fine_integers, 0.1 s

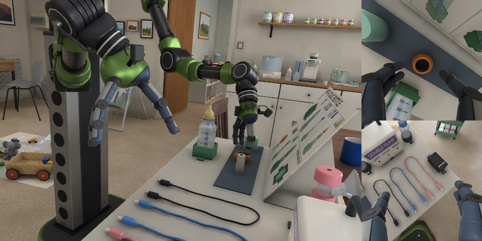R 549 -493 218, 43 -25 -87, -50 -87 0, 126, tips 0 -75 146, 12 74 147, -12 74 147. L 643 -16 61, 0 1 -100, 54 -84 -1, 70, tips 0 44 145, 12 -43 147, -12 -43 147. Camera 805 -854 369, -41 87 -28, 89 45 7
54944,-49285,21758,28127,-7498,7463,12610,0,-7485,14559,1151,7367,14672,-1151,7365,14673,64287,-1572,6051,-30017,-8814,-60,6955,0,4379,14534,1152,-4281,14662,-1151,-4292,14681

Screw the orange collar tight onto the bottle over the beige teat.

54917,-49286,21770,28129,-7499,7469,12610,0,-7483,14560,1151,7360,14675,-1152,7360,14675,64602,-1529,5583,-30083,-8805,-25,7007,0,4404,14534,1151,-4314,14664,-1152,-4324,14683
